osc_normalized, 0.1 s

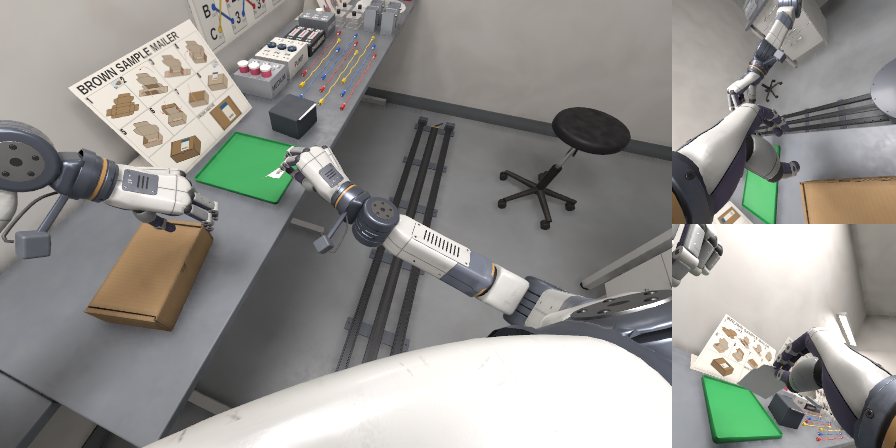R 569 -69 192, 78 41 -47, 41 22 88, 0, tips 15 41 124, 24 51 125, 7 51 125, -10 43 56, -22 42 50. L 472 132 204, 20 -4 -98, 16 99 0, 50, tips 15 -14 125, 23 -79 125, 7 -79 125, -10 -40 66, -21 -39 59. Base. Head -19 55. Camera 117 -22 613, 55 -18 -82, -32 -95 0

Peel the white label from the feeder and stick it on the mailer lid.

[0.000, 0.000, 0.000, 0.000, 0.000, 0.000, 1.00, 0.000, 0.000, 0.000, 0.000, 0.000, 0.000, 0.000, 0.000, 0.000, 0.000, 0.000, 0.000, 0.000, 0.000, 0.000, 0.000, 0.000, 0.000, 0.000, 0.000, 0.000, -0.04, 0.000, 0.000, 0.000, 0.000, 0.000, 0.000, 0.000, 0.000, 0.000, 0.000, 0.000, 0.000, 0.000, 0.000, 0.000, -0.100, 0.077, -0.020, 0.000, 0.000]
